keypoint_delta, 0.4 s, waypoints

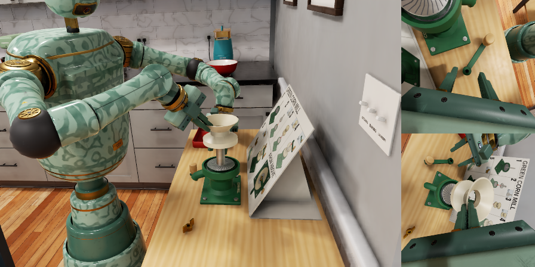R -1 336 849, 57 73 38, 59 -69 43, 4. L 33 499 1033, -20 95 -26, -79 0 61, 48. Base. Camera 567, -2 39 92, 100 5 0

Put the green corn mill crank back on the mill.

R500559499503497503498503499 L500499500500501499501501499 B500500500
